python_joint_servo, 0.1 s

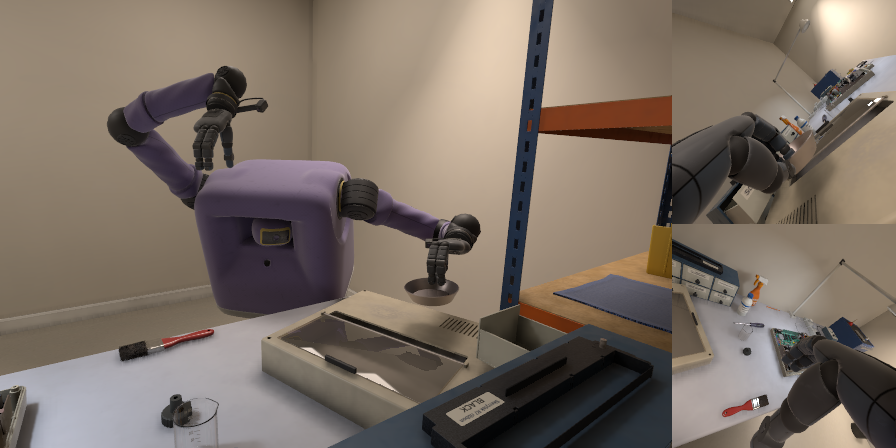R joints 141 10 -74 95 -91 106 -95, 476 9 368, 0 0 -100, 100 0 0, 83, tips 17 -11 104, 26 92 107, 7 92 107. L joints 141 133 -113 129 104 -36 -33, 430 469 141, 60 -13 -79, -74 28 -61, 0, tips 17 -35 104, 26 -47 106, 7 -47 106. Torso joints 157. Camera 1187 416 390, -96 -21 -18, -21 98 2
right.servo_j([2.458, 0.177, -1.283, 1.662, -1.588, 1.854, -1.666])
right.gripper.move(0.083)
right.move_thumb(0.017, -0.011, 0.104)
right.move_index(0.026, 0.092, 0.107)
right.move_middle(0.007, 0.092, 0.107)
left.servo_j([2.453, 2.313, -1.974, 2.258, 1.809, -0.624, -0.584])
left.gripper.move(0.000)
left.move_thumb(0.017, -0.035, 0.104)
left.move_index(0.026, -0.047, 0.106)
left.move_middle(0.007, -0.047, 0.106)
torso.move(0.157)

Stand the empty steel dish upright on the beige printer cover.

left.servo_j([2.542, 2.367, -2.067, 2.179, 2.032, -0.736, -0.823])
left.move_thumb(0.024, -0.073, 0.078)
left.move_index(0.026, -0.018, 0.084)
left.move_middle(0.007, -0.026, 0.092)
